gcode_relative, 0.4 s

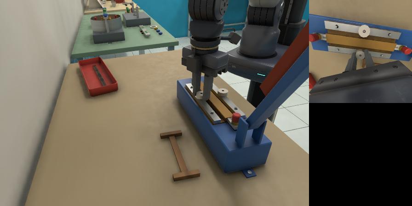R 564 90 102, 0 0 -100, 7 100 0, 25. Base. Camera 983 391 399, -54 -65 -54, -74 67 -5

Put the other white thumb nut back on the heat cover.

G91 G1 X0.0 Y0.0 Z0.0 A-0.1 B0.0 C-38.0 S0.0
